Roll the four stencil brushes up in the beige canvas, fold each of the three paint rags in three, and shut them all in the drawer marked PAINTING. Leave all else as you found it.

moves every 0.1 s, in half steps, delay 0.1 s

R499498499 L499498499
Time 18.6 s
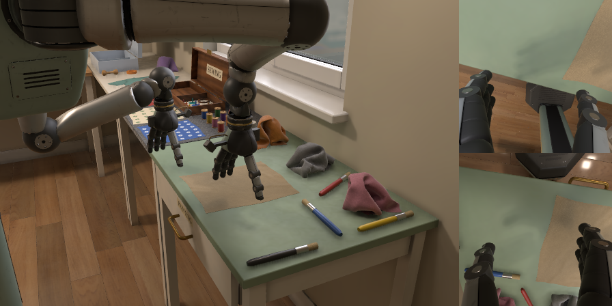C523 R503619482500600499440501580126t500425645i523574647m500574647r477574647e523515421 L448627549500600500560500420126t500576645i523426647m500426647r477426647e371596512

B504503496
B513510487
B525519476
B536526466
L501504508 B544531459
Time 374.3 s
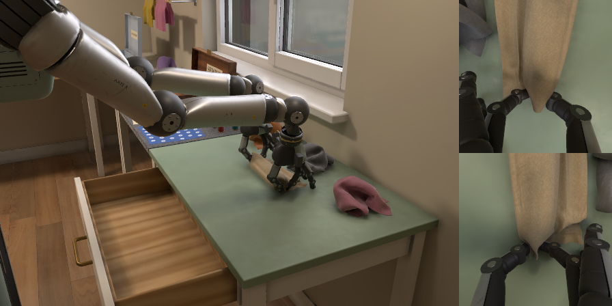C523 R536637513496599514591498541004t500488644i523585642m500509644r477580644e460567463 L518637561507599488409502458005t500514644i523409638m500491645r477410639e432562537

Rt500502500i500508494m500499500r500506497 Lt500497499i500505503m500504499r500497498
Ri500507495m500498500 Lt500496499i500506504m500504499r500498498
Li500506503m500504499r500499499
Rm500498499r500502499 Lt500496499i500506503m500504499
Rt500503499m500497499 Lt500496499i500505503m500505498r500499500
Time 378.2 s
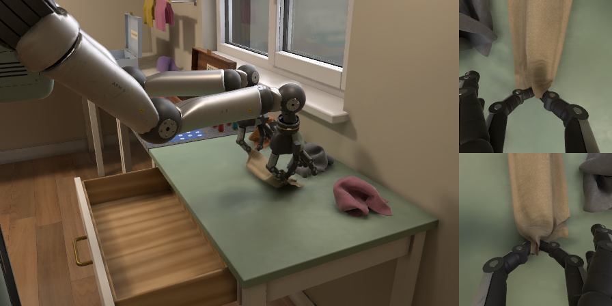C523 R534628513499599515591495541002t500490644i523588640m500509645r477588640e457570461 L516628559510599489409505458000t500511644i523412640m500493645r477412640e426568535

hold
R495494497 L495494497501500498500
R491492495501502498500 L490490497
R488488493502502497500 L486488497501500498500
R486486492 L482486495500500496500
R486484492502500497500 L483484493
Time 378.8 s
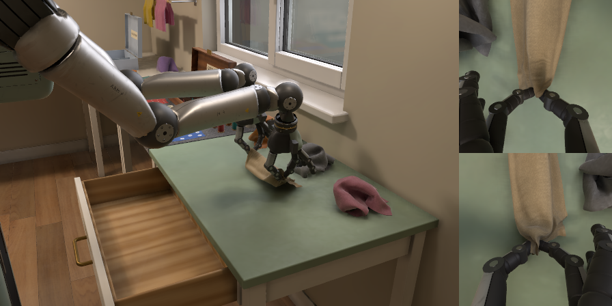C523 R533627512501599516591493540002t500490644i523588640m500509645r477588640e456572460 L514627559512599490410506458000t500511644i523412640m500493645r477412640e425570534

R486486492 L482484492502500497500
R486486492502500497500 L483482493
R486486492 L483484493501498498500
R485486494501500498500 L483484493502498497500
R485486494502502497500 L482484492502500497500
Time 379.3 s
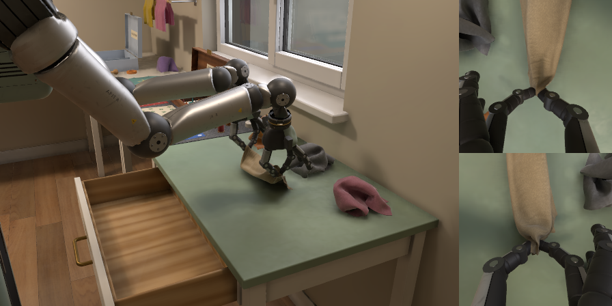C523 R529623511503598517591490540002t500490644i523588640m500509645r477588640e453577456 L510622557515599492410510457000t500511644i523412640m500493645r477412640e419575534

R488488493 L485486494
R491490495499500497500 L489490496501500498500
L495494497
hold
hold
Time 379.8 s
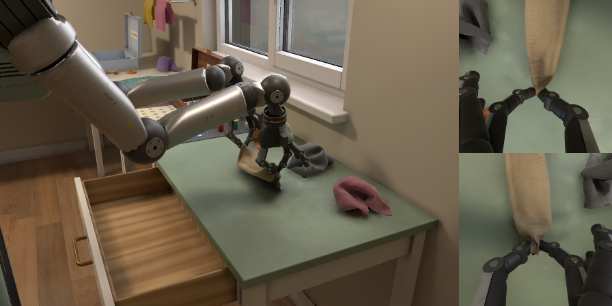C523 R527621510505598517591488540002t500490644i523588640m500509645r477588640e451579454 L508620556517598493410512457000t500511644i523412640m500493645r477412640e415578534

hold
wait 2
R495494497501500498500 L494492499
R490490497 L490488497501500498500
R487486495502500497500 L486482497502498497500
R485484494502502497500 L484478496500498496500
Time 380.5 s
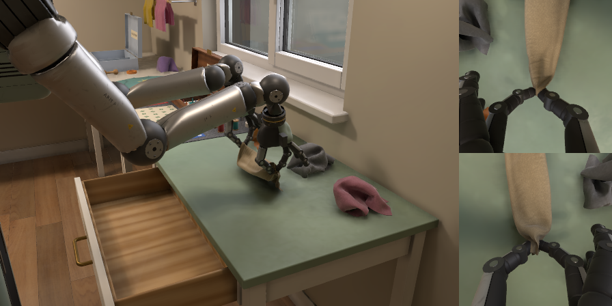C523 R527621510506598518591487540002t500490644i523588640m500509645r477588640e450580453 L507619555517598493410512458000t500511644i523412640m500493645r477412640e414579535

R483482493502502497500 L482476495500500496500
R485482494502500497500 L482478495502500497500
R487486495502500497500 L486482497502500497500
R490490497 L490486497
L493492496
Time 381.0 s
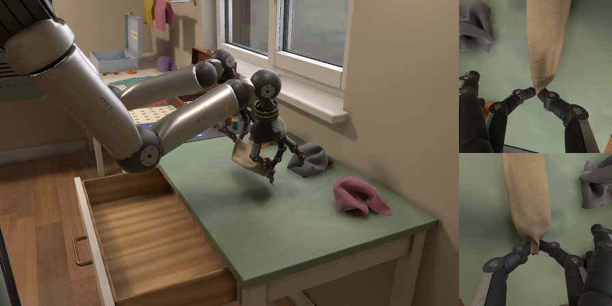C523 R523617508509598520591483539002t500490644i523588640m500509645r477588640e448582449 L503614554521598494411516457000t500511644i523412640m500493645r477412640e410582537

R498496499 L497496498
hold
hold
hold
hold
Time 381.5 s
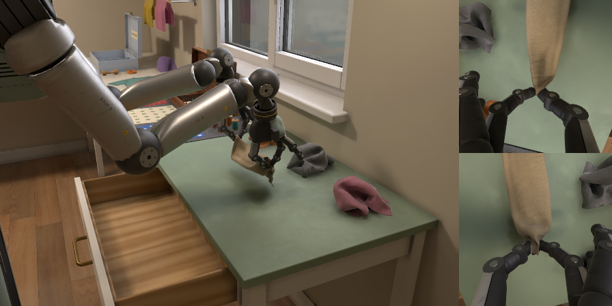C523 R523616508509598520591483539002t500490644i523588640m500509645r477588640e448583449 L503613554521598494411517457000t500511644i523412640m500493645r477412640e409582537

hold
B494500500
B480500500
R495496497501500498500 L495496497501500498500 B464500500
B455500499
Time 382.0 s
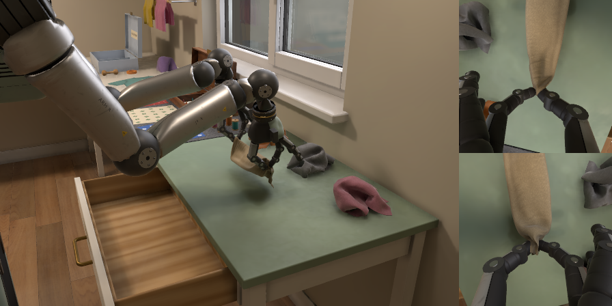C523 R521617507509598519591484539002t500490644i523588640m500509645r477588640e445583447 L501614553520598494411516457000t500511644i523412640m500493645r477412640e406582536

L489490496 B455500499
B465500500
B482500500
hold
hold
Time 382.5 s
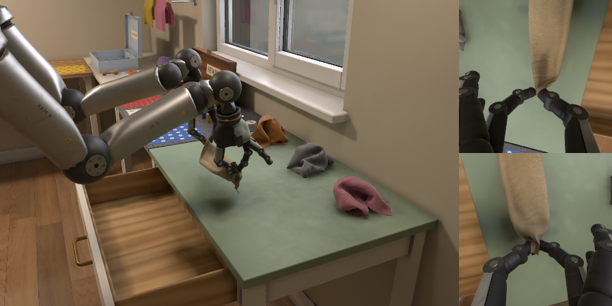C523 R500615498511597520591482539002t500490644i523588640m500509645r477588640e427583439 L480612544522597495411518457000t500511644i523412640m500493645r477412640e388582527

hold
hold
hold
R493494496
hold
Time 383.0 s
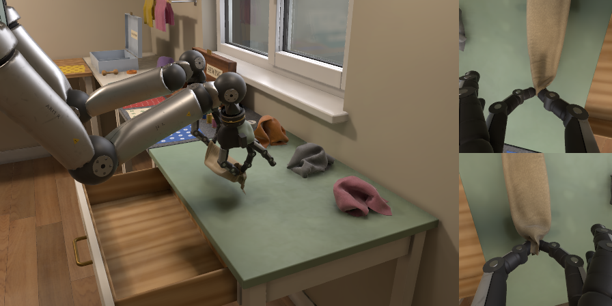C523 R502616499510597520591483539002t500490644i523588640m500509645r477588640e427583439 L482613545522597494411517457000t500511644i523412640m500493645r477412640e389582528

hold
hold
hold
hold
hold
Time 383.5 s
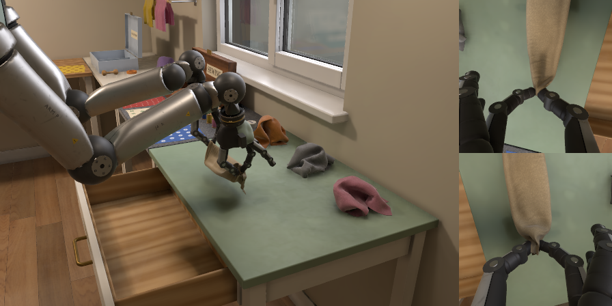C523 R502616499510598520591483539002t500490644i523588640m500509645r477588640e427583439 L483613545521598494411517457000t500511644i523412640m500493645r477412640e389582527

hold
hold
R485498498 L485498498
R470498497 L470498497
R454498497501500498500 L451498497
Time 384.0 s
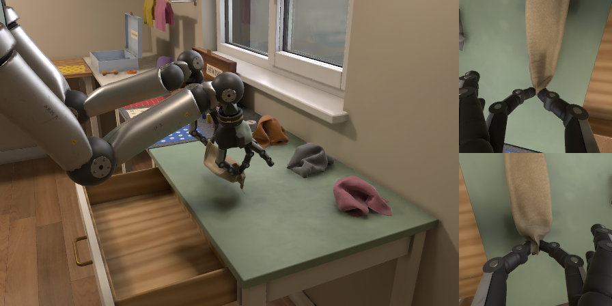C523 R500616498510598520591483539002t500490644i523588640m500509645r477588640e427583438 L481613544521598494411517457000t500511644i523412640m500493645r477412640e388583528

R442498497 L442498497501500498500
R436498496 L436498496
R436500496501500498500 L436498496
R437500497 L437500497501498498500
R437500497 L437500497
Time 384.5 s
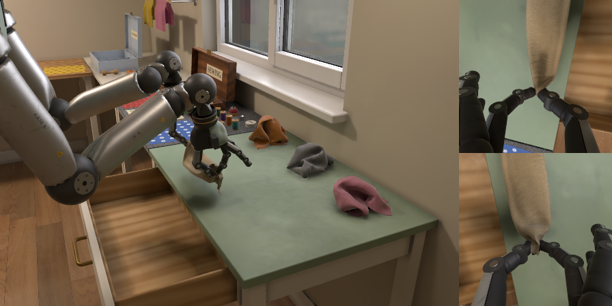C523 R485617498512597521590481539002t500490644i523588640m500509645r477588640e420589430 L465613544523597495411519457000t500511644i523412640m500493645r477412640e374589531

R437500497500500500500 L437500497
R437500497501500498500 L437500497
R437498497 L436500496500500500500
R437500497 L436498496
R440502496500500500500 L437502497501500498500e443506511
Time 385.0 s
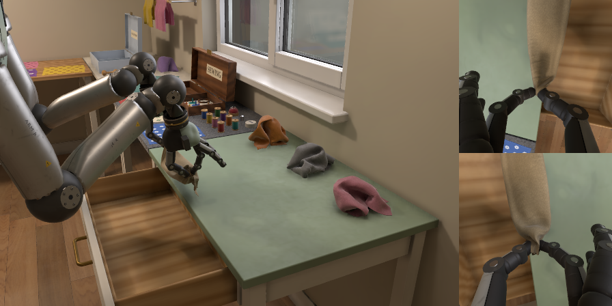C523 R468617497513597521590480538002t500490644i523588640m500509645r477588640e415592419 L448614543524597496412520457000t500511644i523412640m500493645r477412640e358593533

R440504496 L440504496e442504509
R442508497 L443508495499500502500
R445514496499500502500 L443514495500500504500
R446518495497500505500e494502483 L446518495499500506500
R447518496499500506500e492502486 L447518496497500505500
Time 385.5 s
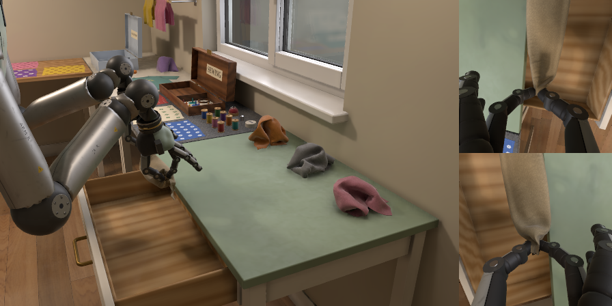C523 R452620496512597520590481538002t500490644i523588640m500509645r477588640e413593411 L432617542523597496412519457000t500511644i523412640m500493645r477412640e342595534

R447520496499498506500e487504486 L447520496497502505500
R447522496e483504486 L447522496
R446520497498500503500e482504487 L447520496500500504500
R446520497497500505500e484502488 L446520495499500506500
R447522496497498505500 L447522496497500505500
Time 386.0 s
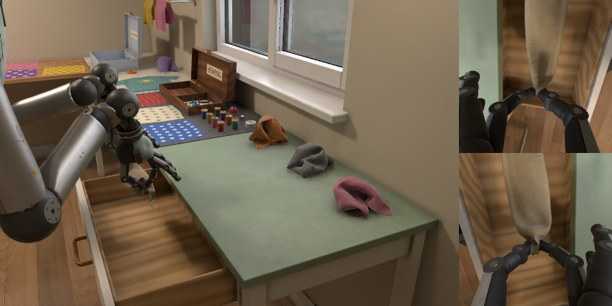C523 R438626495508598519591485539002t500490644i523588640m500509645r477588640e410594407 L418622541519598494411514457000t500511644i523412640m500493645r477412640e328594530

R450524495497498505500 L452522496497500505500
R457524494500500504500 L456524496
R465526496500500504500 L464524495500502504500
R472528496497500505500 L472528496499502506500
R481530496498500503500 L480530498
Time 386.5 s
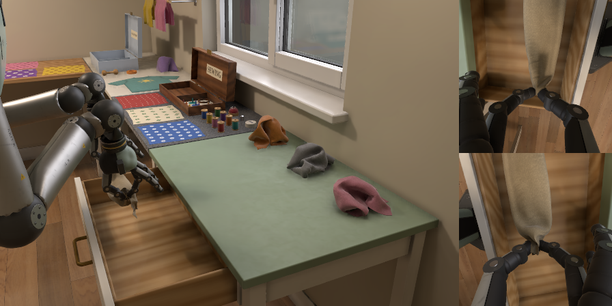C523 R426633494503599517591490540002t500490644i523588640m500509645r477588640e404595404 L406629540514599492410510457000t500511644i523412640m500493645r477412640e318592523

R488530498498498503500 L486532497498500503500
R486532497498498503500 L489532496497500505500
R489532496500500504500 L490532497
R489532496500500504500 L490532497500502504500
R490530497498500503500 L488532498500502504500
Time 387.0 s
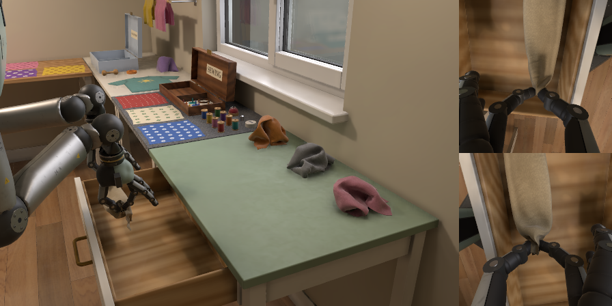C523 R423642494499599515591495541002t500490644i523588640m500509645r477588640e395596405 L403639539511599489410505458000t500511644i523412640m500493645r477412640e317593516

R490530497498500503500 L489530499498500503500
R490526497 L490524497498500503500
R492518498499498502500 L493516496
R497508498 L497508498
hold
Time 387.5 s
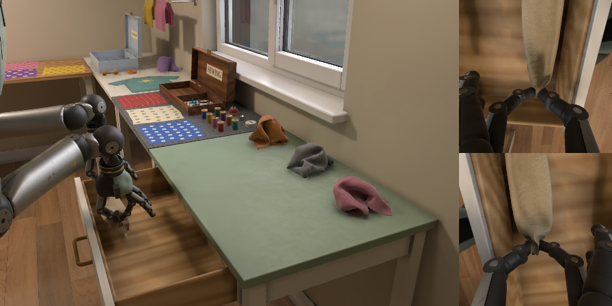C523 R420649493496599514591498542002t500490644i523588640m500509645r477588640e387596408 L400645539508599488409502458000t500511644i523412640m500493645r477412640e319593511

hold
hold
hold
hold
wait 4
Re491500495
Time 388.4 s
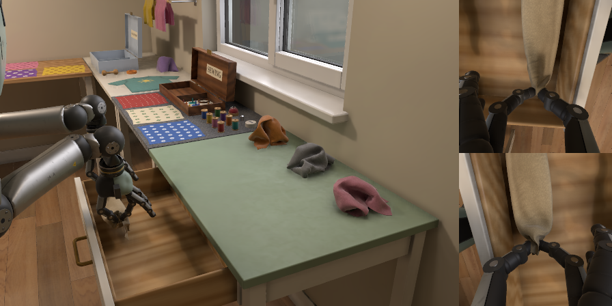C523 R421649493496599514591498542002t500490644i523588640m500509645r477588640e387596408 L401646539508599488409502458000t500511644i523412640m500493645r477412640e319593511

R498500499 L498500499
R499504497 L498504499499500502500
R501508498499500502500 L501508498
R502512501 L504512500
R503514502 L503512502499500502500
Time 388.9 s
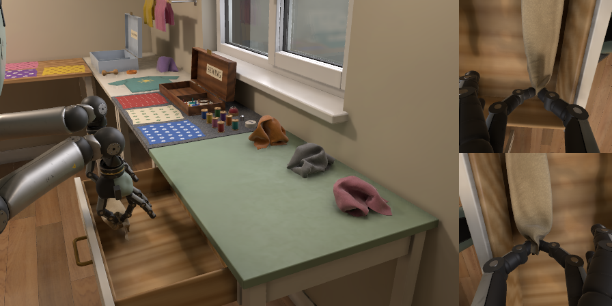C523 R421650493495599513591499542002t500490644i523588640m500509645r477588640e385596408 L401647539507599488409501458000t500511644i523412640m500493645r477412640e320593510

R504514500499500502500 L505512503
R508512502 L508510502
R509510505499500502500 L510510503499500502500
R511508504 L511508504
R511506504501500503500 L513506505499500502500
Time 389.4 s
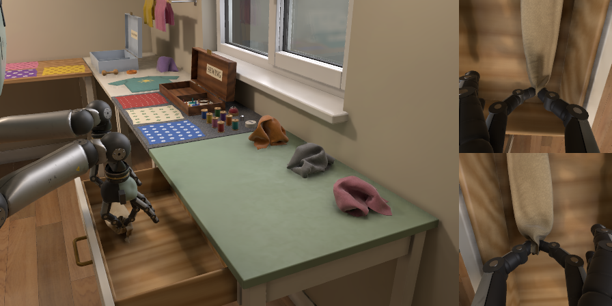C523 R423654494494599512591501542002t500490644i523588640m500509645r477588640e383596412 L403651540505599487409499458000t500511644i523412640m500493645r477412640e324594509

R513506505 L513506505
R513506505499500502500 L510506506501500503500
R513506505 L513506505
R513506505499500502500 L513506505499502502500
R511506504 L513506505
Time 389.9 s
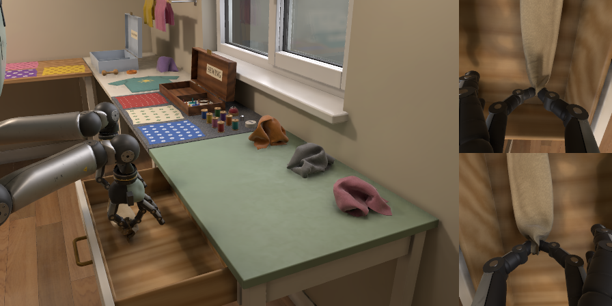C523 R426656496492599512591502542002t500490644i523588640m500509645r477588640e383596417 L406653542503599487409497458000t500511644i523412640m500493645r477412640e328595511

R513504505 L513504505
R513504505500498500500 L513504505
R513504505499498502500 L513504505499500502500
R515504506 L513504505
R515504506 L515504506
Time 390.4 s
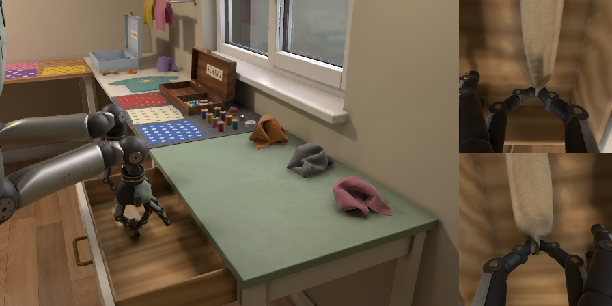C523 R430658498490599511590504542002t500490644i523588640m500509645r477588640e384595421 L410655544502599485409496459000t500511644i523412640m500493645r477412640e333596512

R511502504 L513502505
R508502502 L508500502
R506500501500500500500 L504500500
hold
hold
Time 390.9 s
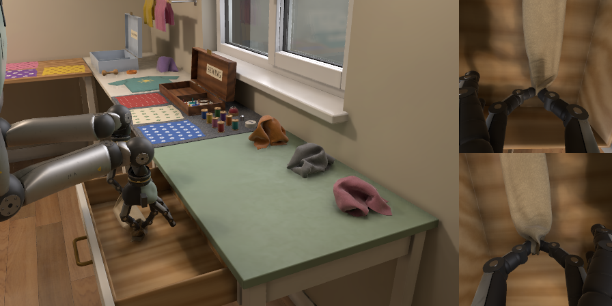C523 R433659499490599511591505542002t500490644i523588640m500509645r477588640e385595424 L413656545502599485409495459000t500511644i523412640m500493645r477412640e337596513

hold
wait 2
Re495500493
hold
hold
Re494502494
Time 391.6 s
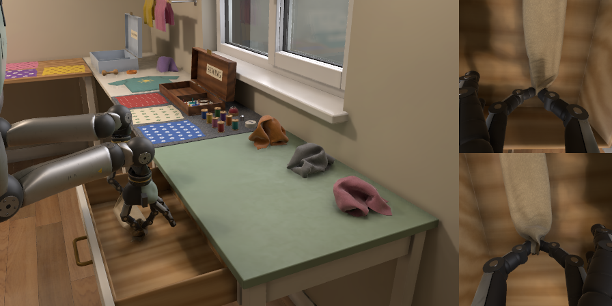C523 R433659499490599510590505542002t500490644i523588640m500509645r477588640e385595423 L413656545502599485409495459000t500511644i523412640m500493645r477412640e337596512

R500500500 L500502500
R499504497m500497499 L500506500
R500508500 L501510498
R501512498 L501514498
R501512498 L500514500
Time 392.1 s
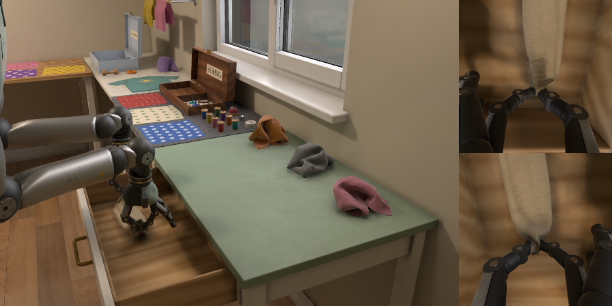C523 R434660499490599510591505542002t500490644i523588640m500509645r477588640e385595422 L414657545502599485409495459000t500511644i523412640m500493645r477412640e338596511

R500512500 L500514500
R498510499 L498514499501500503500
R497510498501500503500 L495514497
R493512496 L493514496499500502500
R491512495499500502500 L493514496
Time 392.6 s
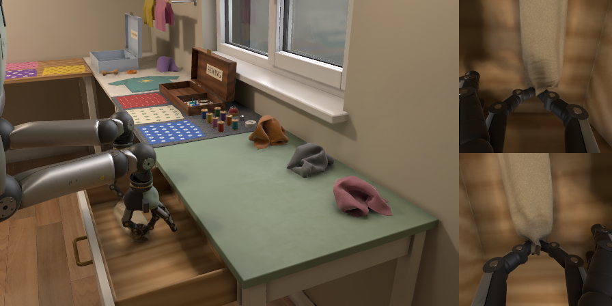C523 R434663499489599511590505542001t500490644i523588640m500509645r477588640e384595424 L414661545500599485409494459000t500511644i523412640m500493645r477412640e340596510

R490510494 L490510494499500502500
R486506492499500502500 L486506492
R483502490 L482504492
R480500491 L480500491499500502500
R478500490499500502500 L479500488
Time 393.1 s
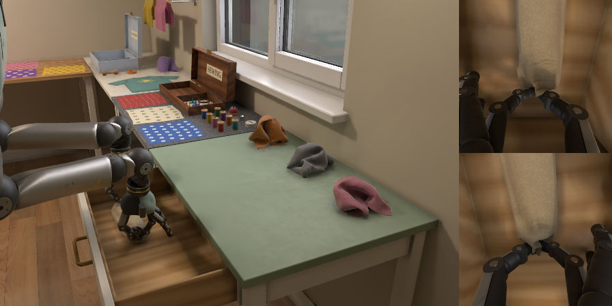C523 R431666498487599510590507542001t500490644i523588640m500509645r477588640e382595423 L411664544499599484409493459000t500511644i523412640m500493645r477412640e339596507

R478502490 L479500488
R478500490 L481500489499500502500
R478500490499498502500 L480500491
R479500488 L478502490
R479500488499500502500 L478500490499500502500
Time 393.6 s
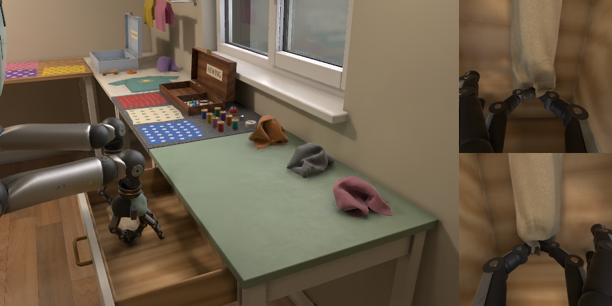C523 R425666495486599509590509543001t500490644i523588640m500509645r477588640e379595419 L405665541498599483409491459000t500511644i523412640m500493645r477412640e334595505

R483500490 L484500491
R487500495 L488500493
hold
R497500498
hold
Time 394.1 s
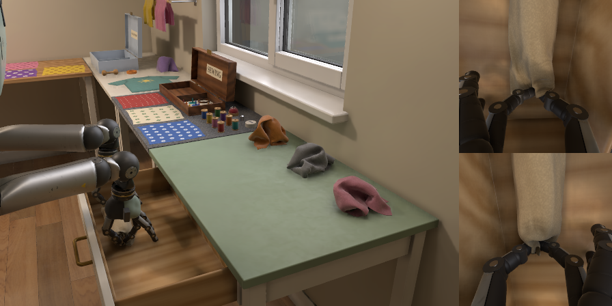C523 R421666494485599508590510543001t500490644i523588640m500509645r477588640e377595417 L401665539497598483409490459000t500511644i523412640m500493645r477412640e331595504

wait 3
Rt500501500i500501500m500498500r500501500 Lm500502500r500499500
R501498498r500501499 L499498502i500499499r500498499
Ri500502499m500499500r500502499 Lt500499500i500498498m500501500r500497499
R501498498t500499500i500507495m500501500r500507495 Lt500501500i500493495m500498500r500493496
Rt500496501i500512491m500503501r500511492 Lt500503501i500488492m500495501r500489492
Ri500512491m500504501r500512491 Lt500504501i500488491m500494501r500491492
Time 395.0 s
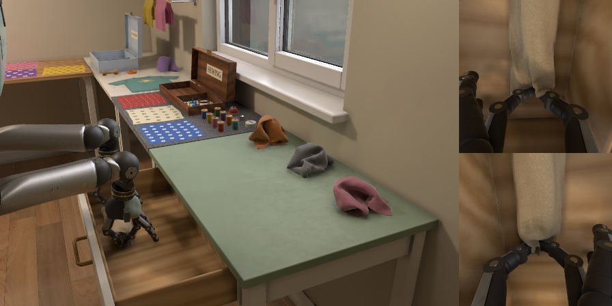C523 R421666493485599508590510543002t500489644i523591638m500509646r477590638e377595417 L402665540497598483409490460001t500511644i523410638m500493645r477408638e332595504

Lr500495496
L500500500r500496496
Rt500496500i500501499m500503500 Lt500503500m500497500
R501500498m500503500 L500498500t500503500m500497500r500496496
hold
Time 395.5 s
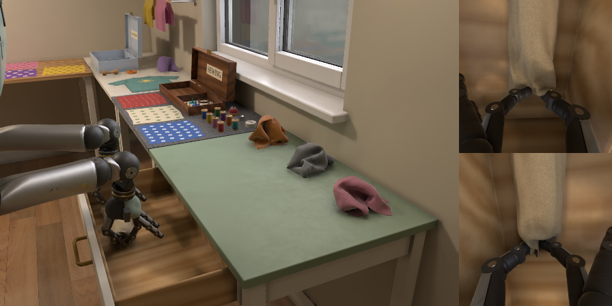C523 R421666493485599508590510543010t500486645i523603629m500513647r477603629e377595417 L402665540497598483409490460011t500515645i523398629m500487646r477401633e332595504

Lr500496496
Rt500497500i500502498m500503500 L500498500t500503500m500497500
R501498498t500497500m500503500 Lt500503500
hold
Lr500494494
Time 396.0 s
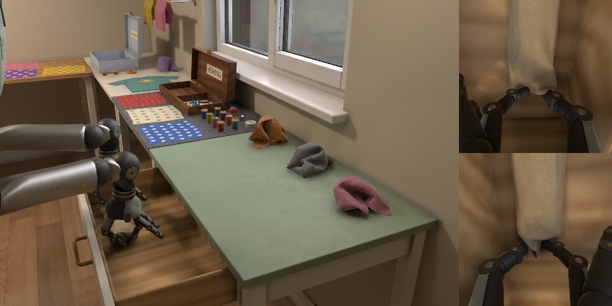C523 R422666493485599508590510543018t500481645i523601631m500517647r477603629e377595417 L402665540497598483409490460018t500518645i523398629m500483646r477402633e332595504

Rt500497500m500503500 Lt500503500m500497500
R501498498t500497500m500503500 L499498502t500503500
Lr500496496
hold
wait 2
R500496496 L499496502
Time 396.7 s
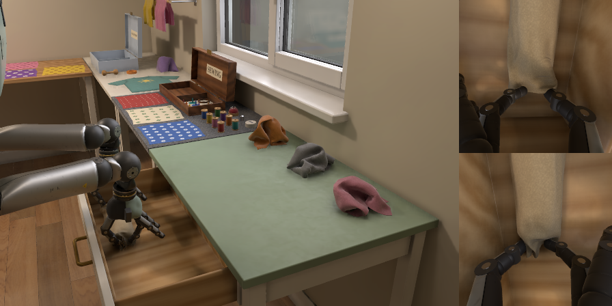C523 R422666493485599508590510543026t500478645i523601631m500521647r477603629e377595417 L402665541497598483409490460025t500522645i523398629m500479646r477401633e332595504

R501494494 L498494503r500496496
R503494490 L497490505
R505490487 L495488509
R506486485 L495484509e493502524
R506482485 L496480507r500496496e492502526
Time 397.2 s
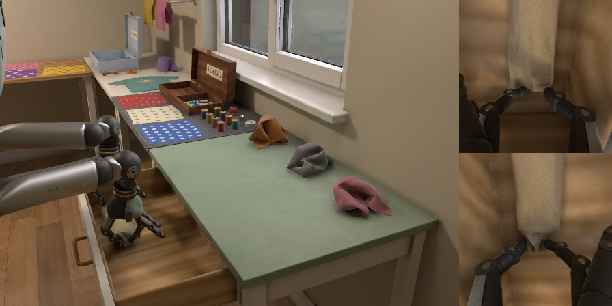C523 R423664491485599508590510543026t500477645i523601631m500521647r477603629e377595416 L401663542497598483409490459025t500522645i523398629m500479646r477402633e331595506

R507474488501500498500 L499474506501500498500e486500520
R507466488502500497500 L497468505502500497500e483498513
R507460488503500495500 L498458503503500495500e479498513
R505454487504502493500 L501452503504500493500r500496496e478496515
R507450488502502492500 L501452503504498493500e478496519
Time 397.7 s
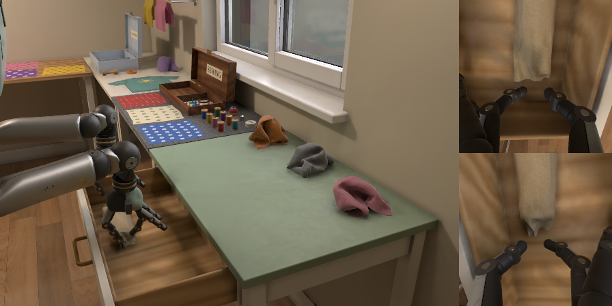C523 R425656488488599510590506543026t500477645i523601631m500521647r477603629e376595412 L401654544500599485409494459025t500522645i523398629m500479646r477402633e327595511

R509448489502502492500 L501450503502498492500r500494494e479496520
R513448485505502491500 L502450504502498492500e480498519
R515448478506504490500e502500469 L502450508506496490500
R520446472506506485500e509498455 L500448509508492486500r500496496
R524444465506510481500e523494439 L500446512510490483500
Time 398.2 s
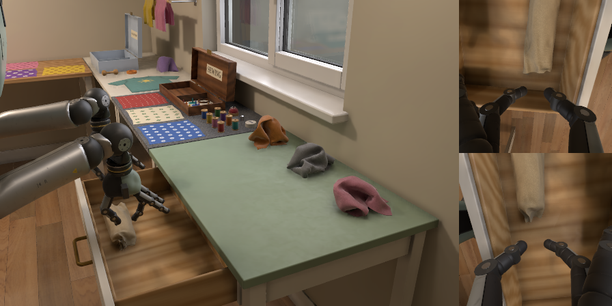C523 R429642484498599515592496540026t500477645i523601631m500521647r477603629e378595404 L402641546509599489410503457025t500522645i523398629m500479646r477401632e321594516

R527446460507512479500e529492432 L501448514511490481500
R530446459507512479500e536488428 L503448515512488479500
R532446460507512479500e544484426 L501448514512488479500
R531446462508512477500e552478424 L501448514512488479500r500496496
R529446461508512477500e562472423 L503448515512488479500
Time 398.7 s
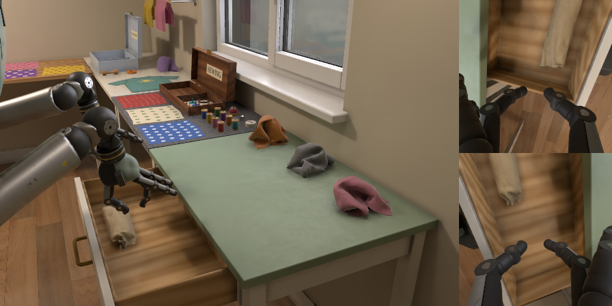C523 R437627474519596520593475529026t500477645i523601631m500521647r477603629e387592385 L403627550528596501418524449025t500522645i523398629m500479646r477402633e315592512

R529446461507512479500e570466425 L503448515511488481500
R525456468507510483500e561466440 L500460512509490484500
R516470479504506489500e546472459 L500472509507494488500r500496496
R508484491501502494500e525484480 L499484506
Re508494493
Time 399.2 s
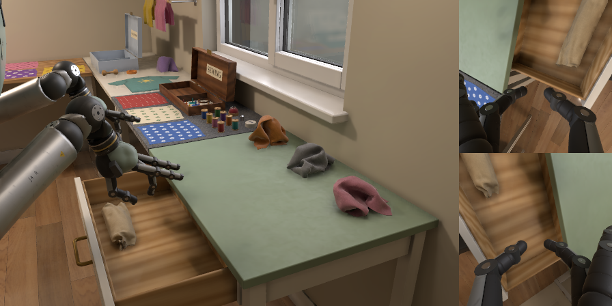C523 R444616465535590523590460519026t500477645i523601631m500521647r477603629e403584367 L404616554541590512427540445025t500522645i523398629m500479646r477402633e314590504

hold
Lr500496496
hold
hold
B504500500
R498498499 Lr500496496 B516500500
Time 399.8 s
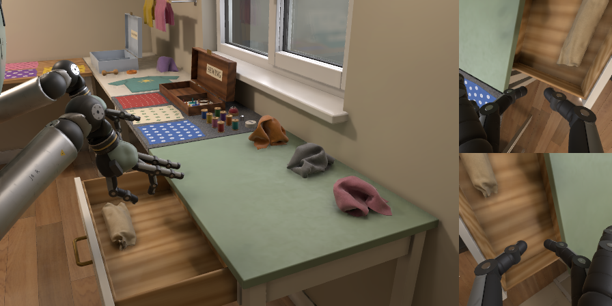C523 R444616466536590523590460519026t500477645i523601631m500521647r477603629e404583367 L404616554541590512427540445025t500522645i523398629m500479646r477402633e314590504

B531500500
B540500500
B538500500
Lr500496496 B526500500
hold
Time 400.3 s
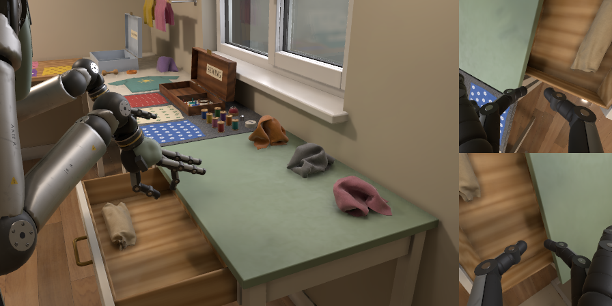C523 R459616472535591523590460519026t500477645i523601631m500521647r477603629e418584373 L418616561541591512427540445025t500522645i523398629m500479646r477403634e328590511

hold
hold
hold
Lr500496497
hold
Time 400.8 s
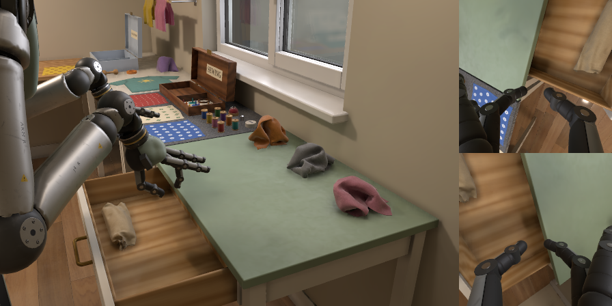C523 R459615472536590524589459519026t500477645i523601631m500521647r477603629e420583373 L418615561541590512427541445025t500522645i523398629m500479646r477403634e329590511

hold
Lr500496496
L497498498
Lr500496497
Lt500502501m500498501
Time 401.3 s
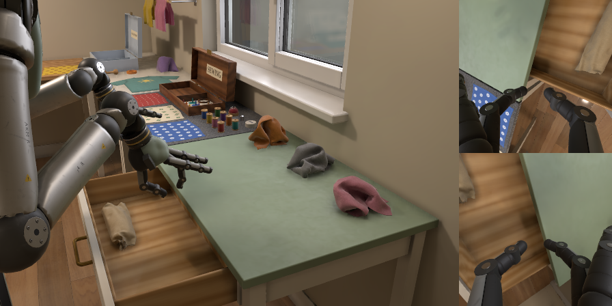C523 R460616473536590523590460519026t500477645i523601631m500521647r477603629e420583374 L419616561541590512427540445025t500522645i523398629m500479646r477401632e330590512

Lt500512504i500506505m500488504r500502502
Lt500531505i500516511m500472504r500514510
Lt500546501i500523515m500457501r500524515
Lt500543497i500523513m500458497r500522513
Lt500530495r500516508
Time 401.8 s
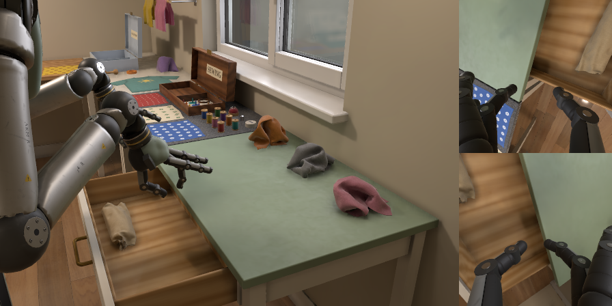C523 R460616473536590523590460519026t500477645i523601631m500521647r477603629e420583374 L420616561541590512427540445073t500546650i523411639m500455651r477410639e330590512

Lm500486496
Lt500507497
hold
L504498500498498499500t500500499i500503500m500501500r500503500
L521496503498494496500t500498501i500502501r500502501
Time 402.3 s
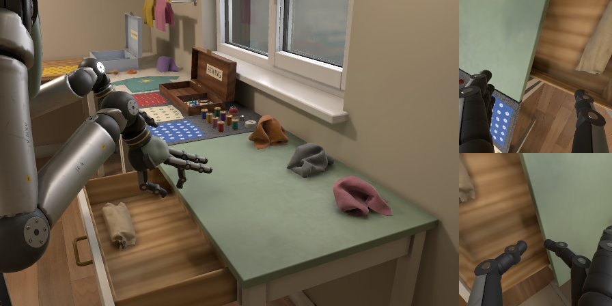C523 R460616473536590523590460519026t500477645i523601631m500521647r477603629e420583374 L420616561541590512427540445126t500574646i523426646m500426647r477426647e330590512

L544492504498488492500t500500499i500501500m500501500r500500499
L568490506496480486500t500497500i500503500m500503500r500502500
L583488508493474484500t500494499i500507500m500507500r500506500
L587486505493474484500t500491500i500509500m500509500r500509500
L588486506494474483500t500490499i500510499m500505499r500511499
